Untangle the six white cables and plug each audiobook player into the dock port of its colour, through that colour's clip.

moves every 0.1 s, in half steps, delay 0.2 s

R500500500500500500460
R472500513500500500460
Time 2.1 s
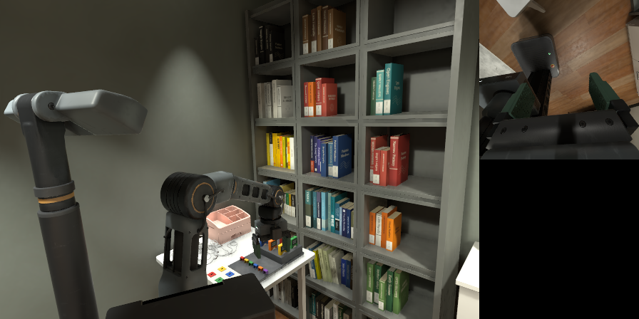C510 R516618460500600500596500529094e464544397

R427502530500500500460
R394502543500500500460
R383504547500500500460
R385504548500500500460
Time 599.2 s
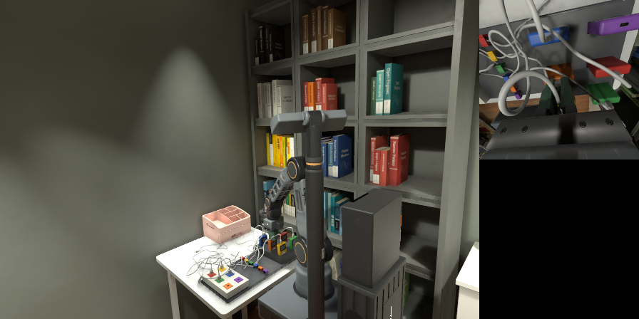C510 R530662570496600504574500567010e554558506

hold
R500494500
R500466500
R502434501
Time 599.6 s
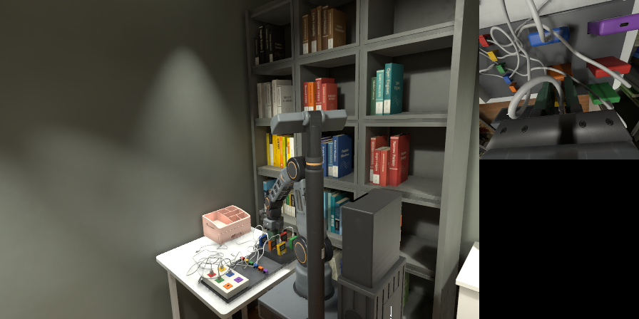C510 R530661570496600504574500567020e554558506

R502416501
R500416500
R500418500
R500424500
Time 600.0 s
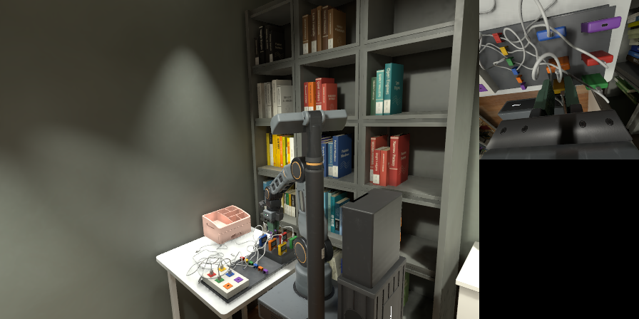C510 R530648570496600504574500567020e556557499

R500450500
hold
hold
hold
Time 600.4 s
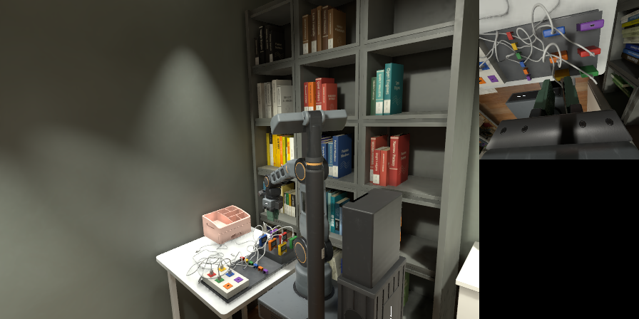C510 R530635570496600504574500567020e559557492

hold
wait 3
B496500500
B486500500
B476500500
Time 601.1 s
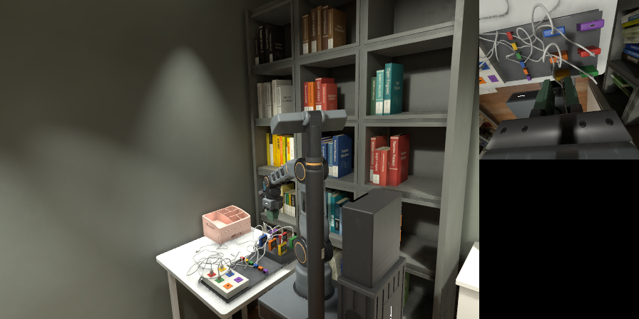C510 R530635570496600504574500567020e558557492

B474500500
B485500500
hold
hold
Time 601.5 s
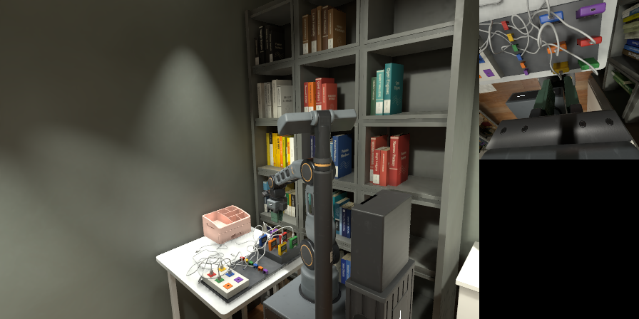C510 R536635564496600504574500567020e564557487

hold
hold
hold
R477500536496520500504
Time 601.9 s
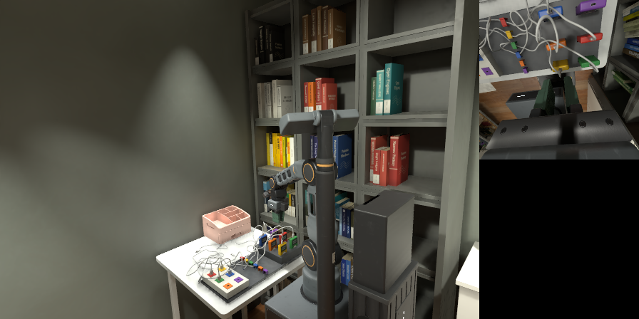C510 R536635563496600504574500567020e564557486

R455500569489542499500
R443504584480568500500
R448502575476588500500
R450500569474598499500
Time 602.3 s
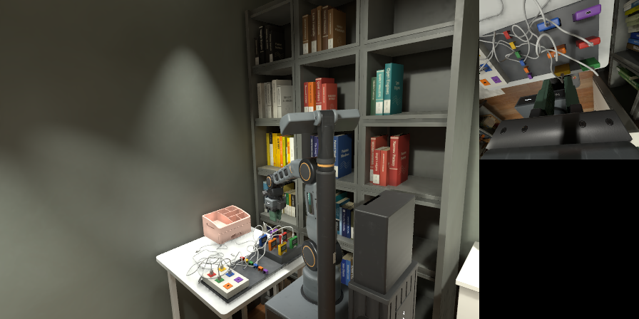C510 R532635570496600501583502556024e561557494

R450502569474598499500
R453508564476598500500
R456514561476600500500
R460528552479598508500
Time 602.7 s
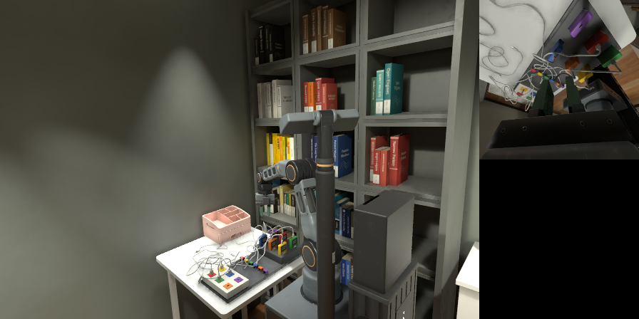C510 R521635585493599486600506492024e553564516

R466542546484598515500
R473558534488598521500
R478570527493600525500
R483580523495600526500
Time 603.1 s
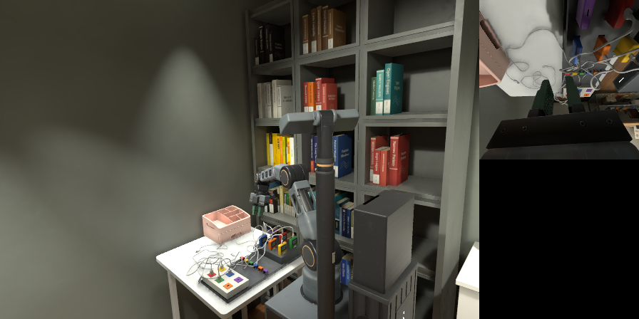C510 R512641596476595481571503429024e550571528

R486580520496600527500
R490584522495598524500
R493584519496594522500
R495578515497566516500
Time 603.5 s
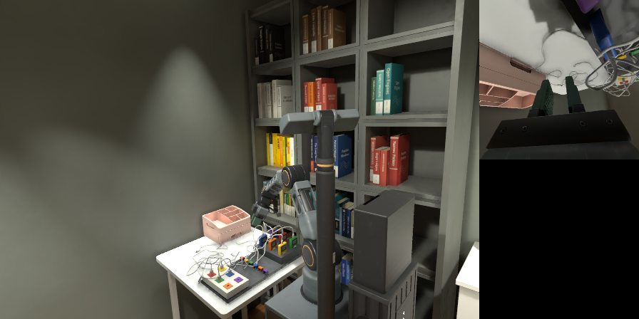C510 R507656602452588501506505400024e552572530

R498568510498534508500
R499544506
R499520502503502499500
R500504500
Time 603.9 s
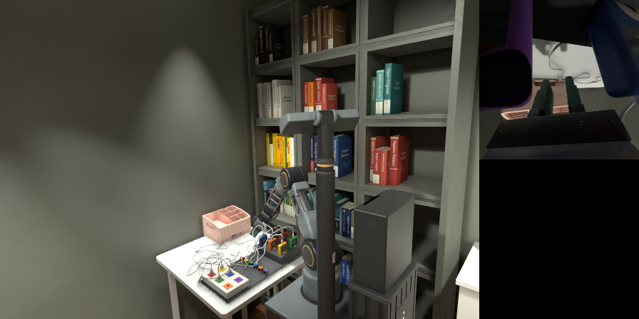C510 R506672605447582523459499409024e550575533

hold
hold
R495510506494494489500
R491520515489486475500
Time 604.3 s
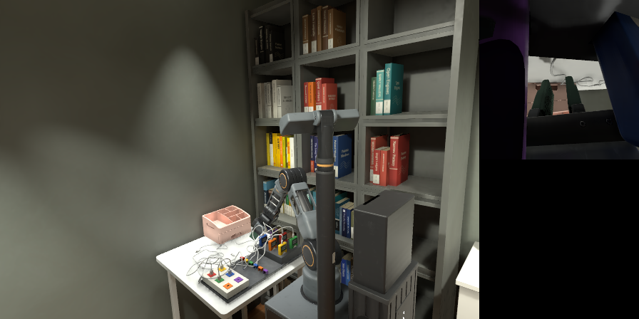C510 R506675606448582524459500409024e550576534

R488526521487482470500
R491526520489482471500
R493526515493486477500
R495530511496492485500
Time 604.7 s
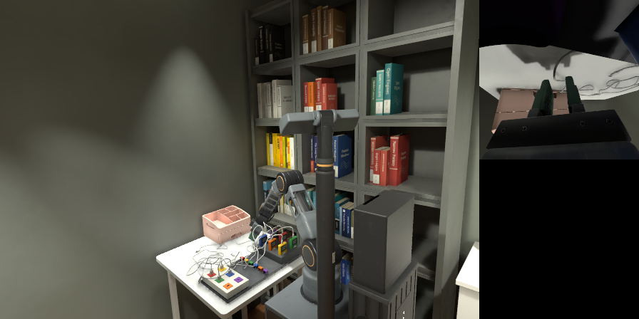C510 R504678608458590515466500406024e547580538

R497530505497496492500
R499528502
R500518500
hold
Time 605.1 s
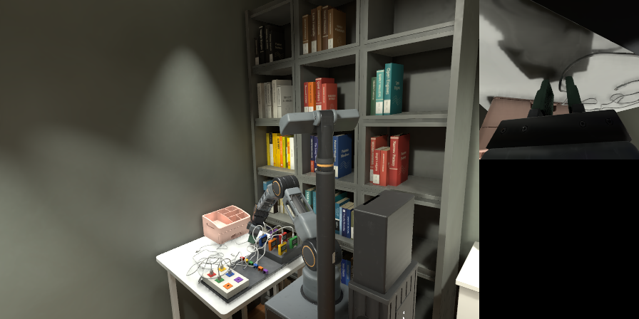C510 R503685611469595508473500404024e543587543

hold
R500500500500500500494
hold
hold
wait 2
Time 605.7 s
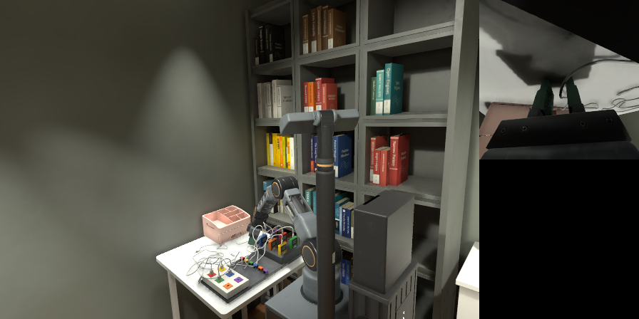C510 R503687611469595509473500404024e543588544

R500498500500500500494
hold
R500500500500500500496
hold
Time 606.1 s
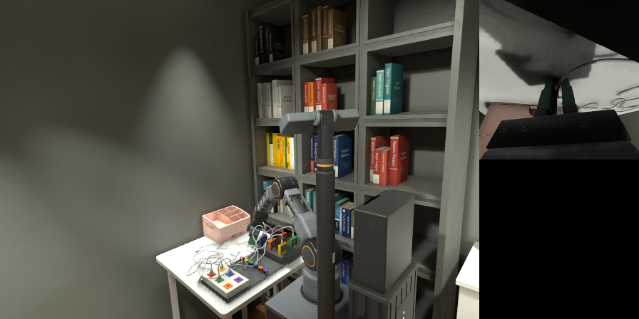C510 R503687611469595509473500404012e543588543

R500500500500500500497
hold
hold
hold
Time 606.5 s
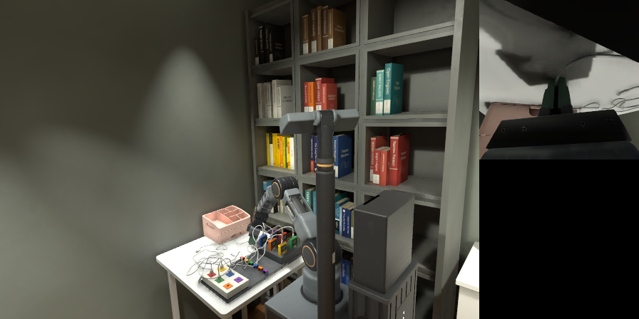C510 R503687611469595509473500404003e543588543

hold
R486468491500500500504
R470438484
R463420481501496498500
R465422481498494495500
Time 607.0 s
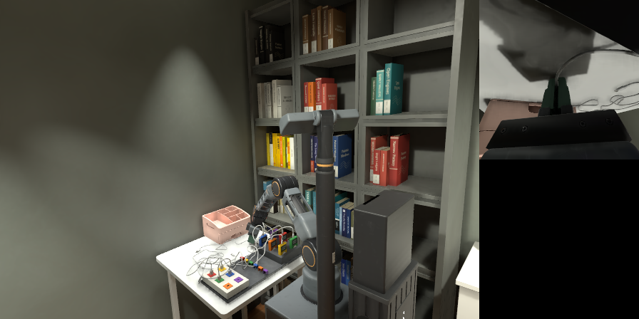C510 R500680609469595509473500404003e542584540

R467420480497492492500
R472420480499492493500
R478418481499492493500
R484416482498492495500
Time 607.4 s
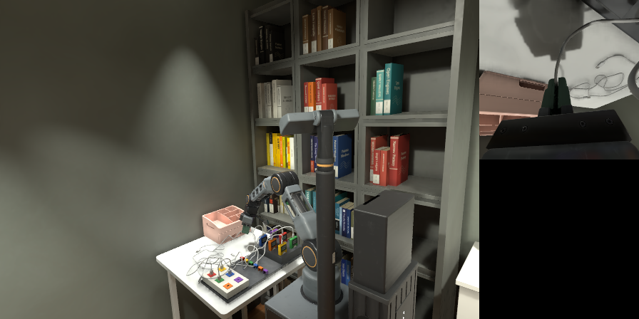C510 R493664605473596507478500402003e541578533

R485416480497492492500
R488416479499492493500
R490416480499492493500
R491414481498492495500
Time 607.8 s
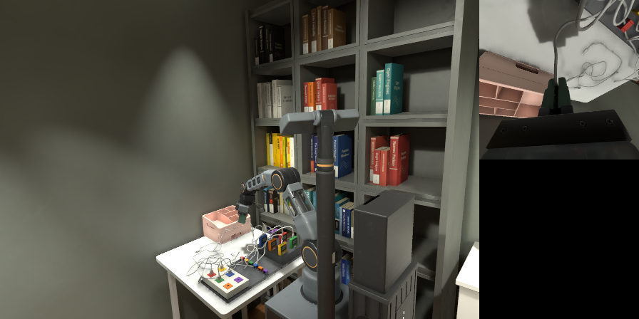C510 R491649601477597504483500402003e541574529

R496414480496494494500
R500416480499492493500
R506414478499492493500
R509416480499492493500
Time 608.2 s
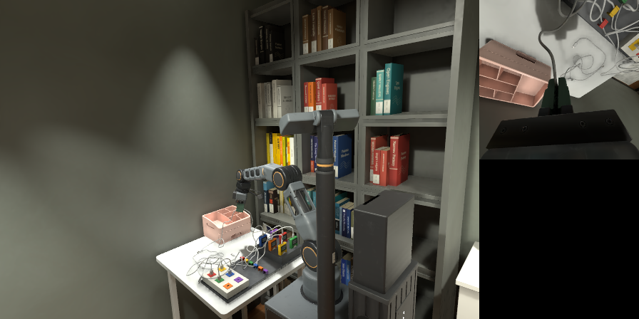C510 R490631597481598502488500401003e542571524

R514416480499494493500
R513420482
R509436485
R507458490
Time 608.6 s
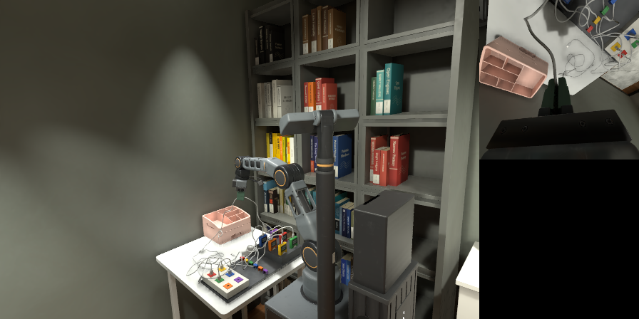C510 R492613593486599501493500400003e543568520

R502480496
hold
R500500500
hold
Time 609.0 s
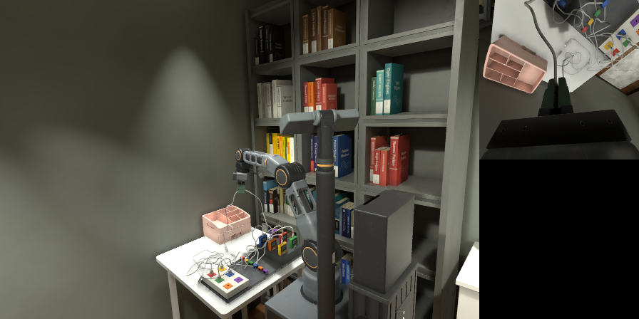C510 R493605591486599501493500400003e544567519

hold
hold
hold
hold
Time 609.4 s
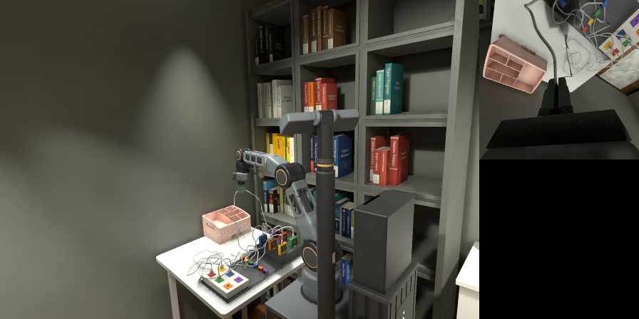C510 R493605591486599501493500400003e544567519

hold
hold
hold
hold
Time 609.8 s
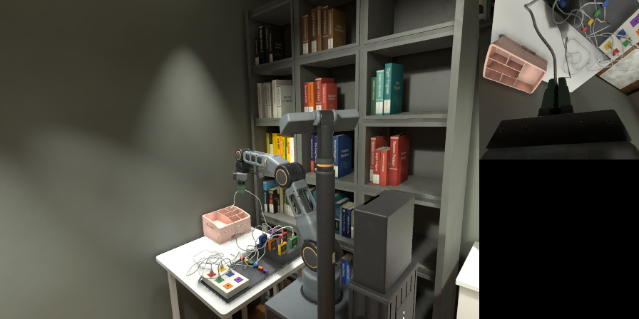C510 R493605591486599501493500400003e544567519

hold
hold
hold
hold
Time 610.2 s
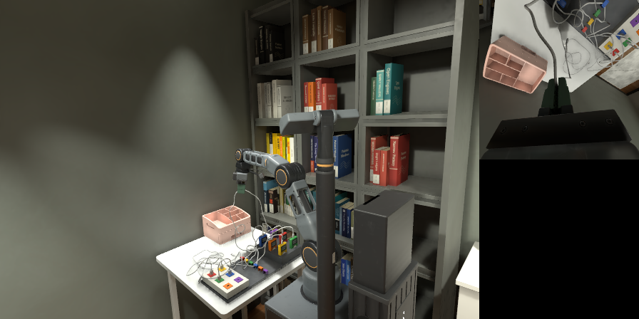C510 R493605591486599501493500400003e544567519

hold
R497504501
R482528505
R465556510
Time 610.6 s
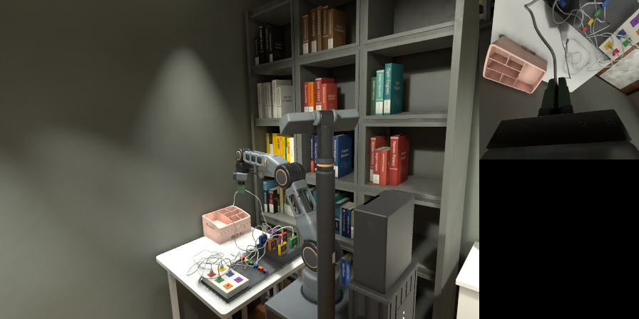C510 R493605591486599501493500400003e544567519

R453572511
R453570511500498500500
R456566508501492498500
R459562499501486498500
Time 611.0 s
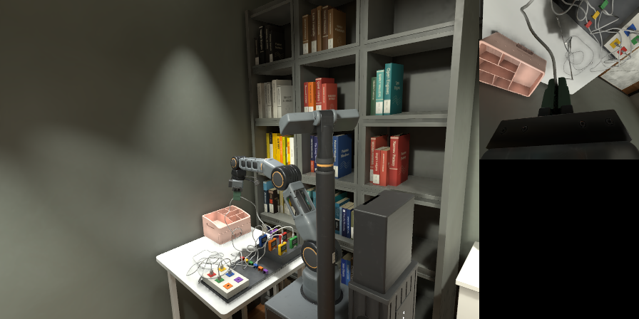C510 R486616592486599501493500400003e541570521

R466546469500482496500
R473528439500478496500
R479516422500476496500
R482516419500476496500
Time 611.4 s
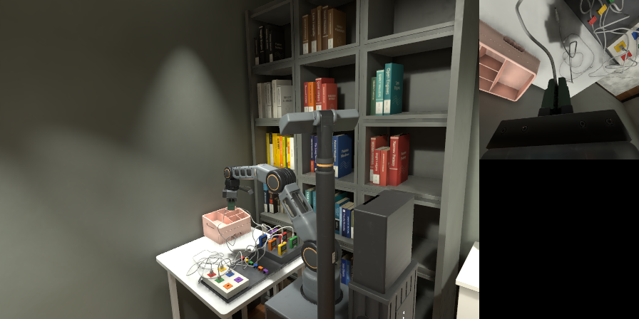C510 R478628589489599500504500400003e536573523

R486518421500476496500
R491520421500476496500
R501524421500478496500
R510528421503478495500
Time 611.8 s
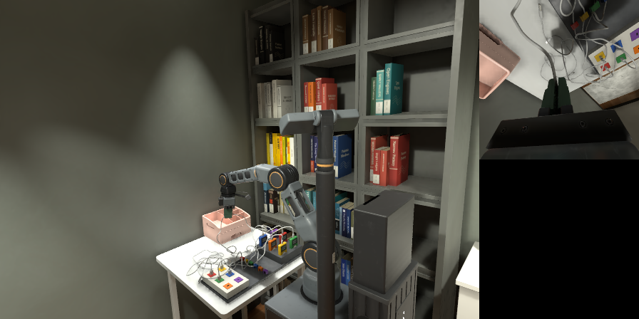C510 R474632572492600499521500402003e536568515

R516530422503476495500
R518530423501476494500
R521530426500478496500
R525532428500478496500
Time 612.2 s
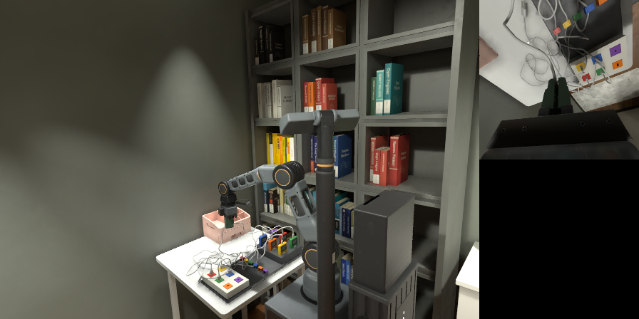C510 R477638556496600499537501407003e540563506

R533536434502476496500
R540542442503476495500
R548544445503476495500
R549544446502478496500
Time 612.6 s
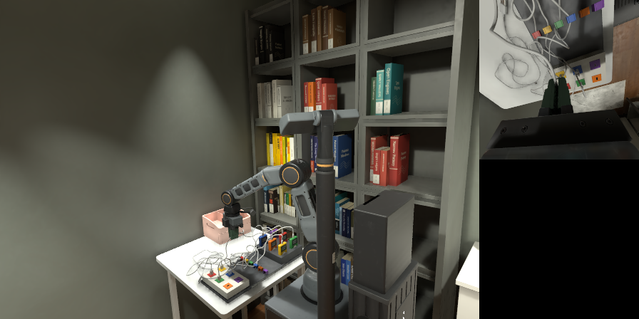C510 R482645542499600500552501415003e546560498

R550542450502478496500
R551544456502478496500
R557546467503478495500
R564548481504478495500
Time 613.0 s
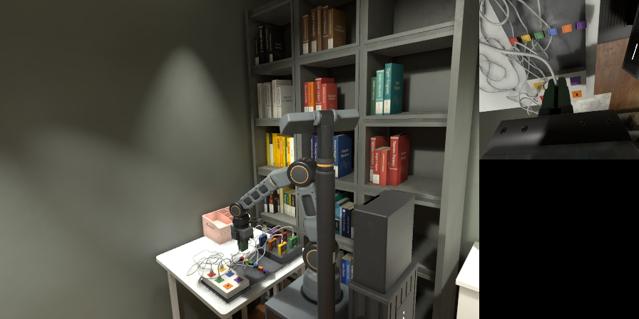C510 R494655530502600503567500426003e553558492

R566552491503480497500
R563552498501484498500
R553556509
R545558521
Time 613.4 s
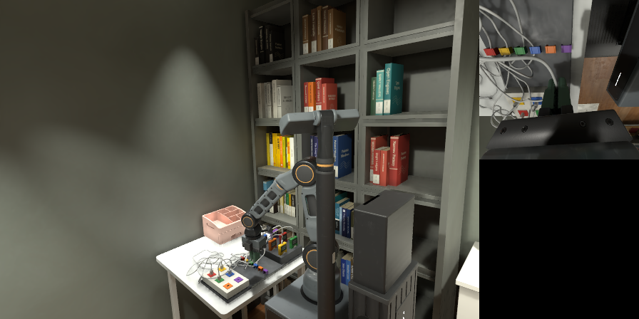C510 R506665527504600505576500435003e556557491

R538548531500498500500
R532532535499496502500
R528522539497494503500
R522518539497494503500
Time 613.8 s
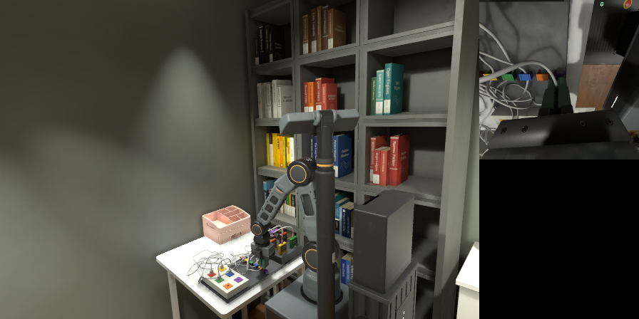C510 R515675532504600505578500438003e553558495

R513510524
hold
hold
R500500500
